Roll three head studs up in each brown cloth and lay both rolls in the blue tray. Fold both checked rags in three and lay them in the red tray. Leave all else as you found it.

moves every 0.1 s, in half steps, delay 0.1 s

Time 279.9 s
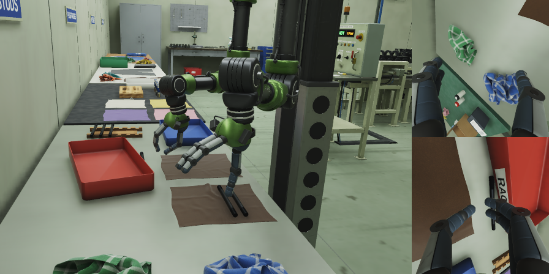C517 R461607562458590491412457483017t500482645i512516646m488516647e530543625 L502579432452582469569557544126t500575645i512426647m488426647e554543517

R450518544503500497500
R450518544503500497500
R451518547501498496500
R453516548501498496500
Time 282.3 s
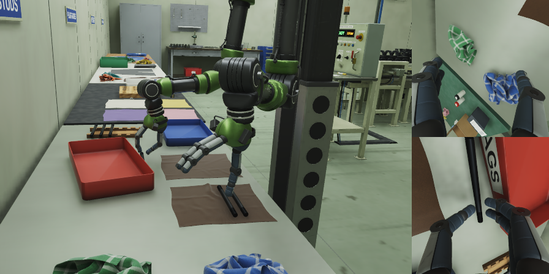C517 R442615580463593492409463480017t500482645i512516646m488516647e522542620 L502579432452582469569557544126t500575645i512426647m488426647e554543517

R496518499
R496520501
R494520500
R496518501
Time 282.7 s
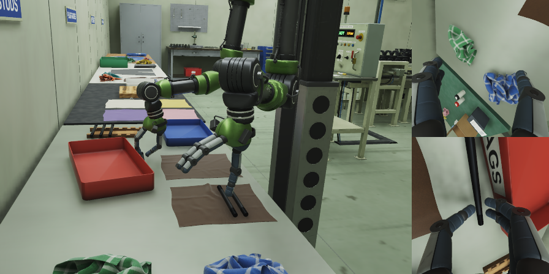C517 R441617579463593492409463480017t500482645i512516646m488516647e521542620 L502579432452582469569557544126t500575645i512426647m488426647e554543517

R496514499
R500510500
R500504500
hold
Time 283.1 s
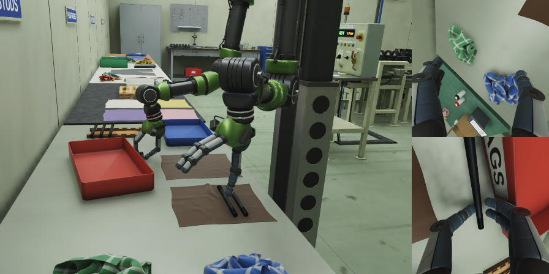C517 R440620579463593492409463480016t500483645i512516646m488516647e519542619 L502579432452582469569557544126t500575645i512426647m488426647e554543517

hold
R499502502t500503500i500496500m500495499
R499504502500498500500t500504500
R499506502t500499500i500495500m500495500
Ri500495500m500496500
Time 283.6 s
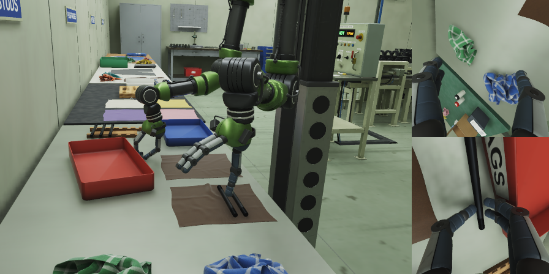C517 R440620579464593492409463480011t500485645i512514646m488513646e519542619 L502579432452582469569557544126t500575645i512426647m488426647e554543517

R502504501t500496501i500495500m500496500
Rt500499501i500499500m500499500
Rt500502500i500499499m500498499
Rt500504499i500498498
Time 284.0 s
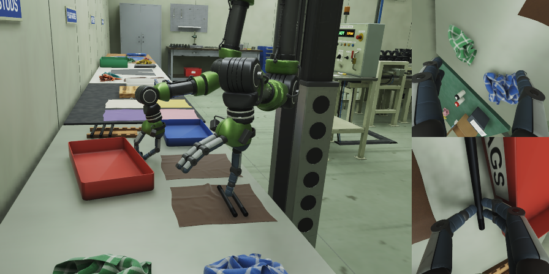C517 R440620579463593492410462480008t500485644i512510647m488510647e519542619 L502579432452582469569557544126t500575645i512426647m488426647e554542517

Ri500496498m500496498
hold
hold
R505504504
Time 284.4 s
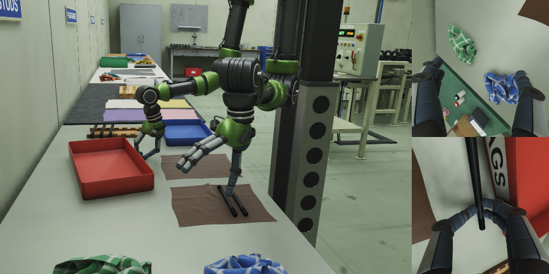C517 R440620579463593492410463479007t500487644i512511646m488511646e519542619 L502579432452582469569557544126t500575645i512426647m488426647e554543517

R509504505
R515502505
R519502506
R523502508
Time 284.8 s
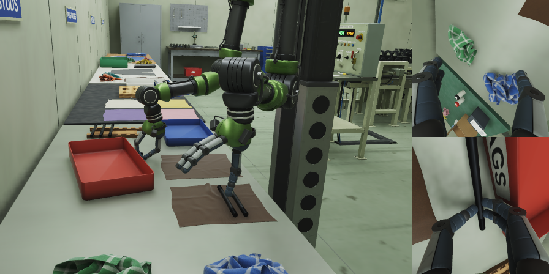C517 R441620579463593492410462480006t500487644i512511646m488511646e520542619 L502579432452582469569557544126t500575645i512426647m488426647e554543517

R525504508m500496499
R527504507
R527504507
R527502507m500497499
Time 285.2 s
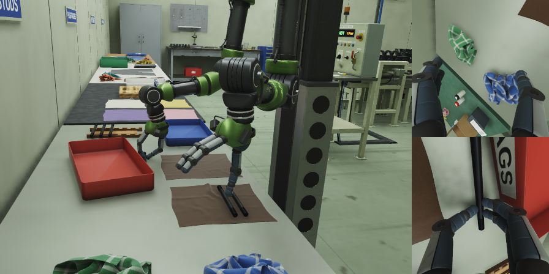C517 R443620580463593492410462480006t500487644i512511646m488510646e522542621 L502579432452582469569557544126t500575645i512426647m488426647e554543517

R527502507
R527502507498502499500
R525504506
R523504508
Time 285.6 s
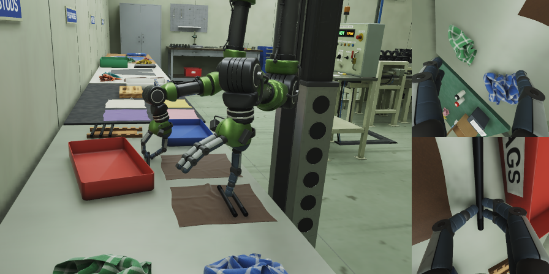C517 R447620580463593492410462480006t500487644i512511646m488510646e525542622 L502579432452582469569557544126t500575645i512426647m488426647e554543517

R519504506501500498500
Ri500495499
hold
Ri500494498
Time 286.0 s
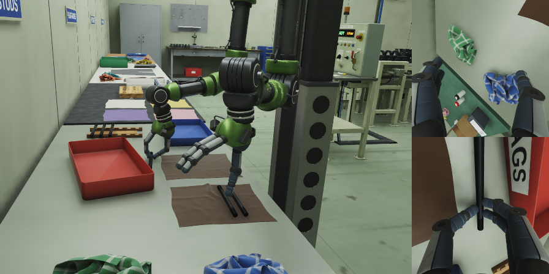C517 R449620581463592492410462481006t500488644i512511646m488510646e527542623 L502579432452582469569557544126t500575645i512426647m488426647e554543517

hold
hold
R501500503500500500500
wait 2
R502500501
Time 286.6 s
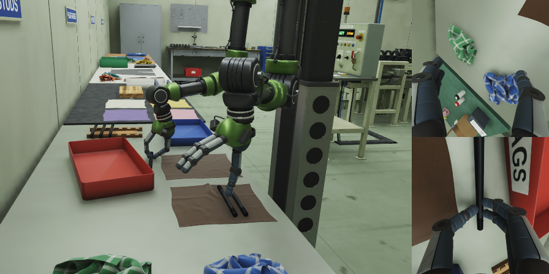C517 R449620581463593492410462481005t500487644i512510646m488510646e527542623 L502579432452582469569557544126t500575645i512426647m488426647e554543517

Rm500498500
R502500501
hold
R501500503
Ri500497499
R505502504t500501500i500499500m500499500
R508504503t500499500i500501500m500501500
Rt500497500i500503500m500503500
Rt500496500i500504500m500504500
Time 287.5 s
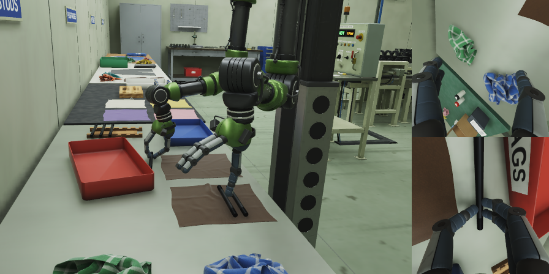C517 R449620581463593492410462481007t500487644i512511646m488510646e528542623 L502579432452582469569557544126t500575645i512426647m488426647e554543517

Rt500495500i500505500m500505500
Rt500491501i500511500m500512500
Rt500489502i500511500m500511500
Rt500487502i500506500m500507500
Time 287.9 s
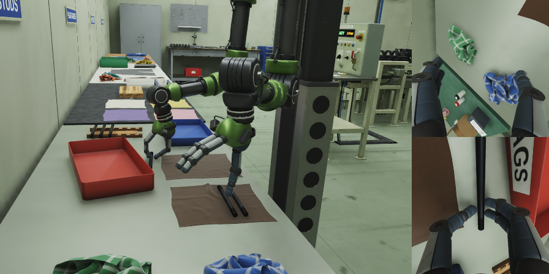C517 R450620581463593492410462481019t500483643i512519646m488519646e528542623 L502579432452582469569557544126t500575645i512426647m488426647e554543517

Rt500487502
Rt500487503
R505502504t500487503
R505500504t500486503
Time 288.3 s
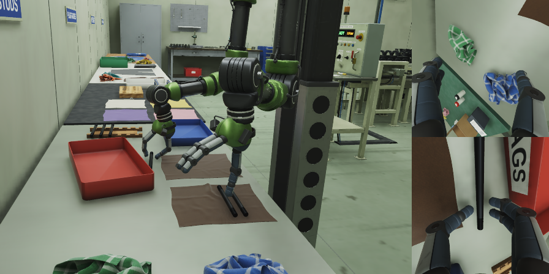C517 R449620581463592492410462481027t500479643i512524646m488523646e528542623 L502579432452582469569557544126t500575645i512426647m488426647e554542517

R505498504t500486503
R506496502501500498500t500487503
R505494497t500488503
R507488492499500496500
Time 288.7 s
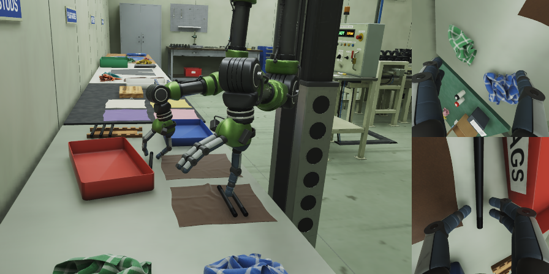C517 R450619581463593492409462480032t500474645i512524646m488523646e528542623 L502579432452582469569557544126t500575645i512426647m488426647e554543517

R508480484501500492500t500492502
R508470477501500490500t500495501
R507462473502500488500t500503499
R508458471502500488500t500509498
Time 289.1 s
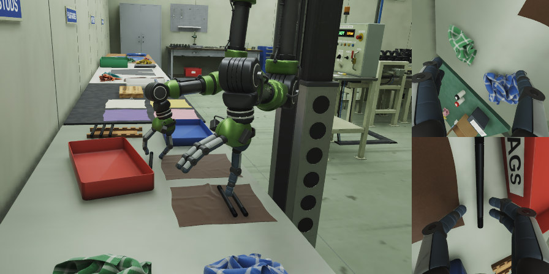C517 R451616579467594492408466480041t500465648i512524646m488523646e527542623 L502579432452582469569557544126t500575645i512426647m488426647e554543517

R509458472502500486500t500510498
R511460474504500489500
R509468480503500491500
R506478487
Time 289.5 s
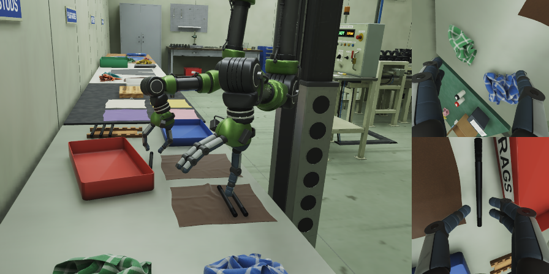C517 R452610575473596494406472480032t500474646i512523646m488523646e523542620 L502579432452582469569557544126t500575645i512426647m488426647e554543517

hold
R503494499
hold
hold
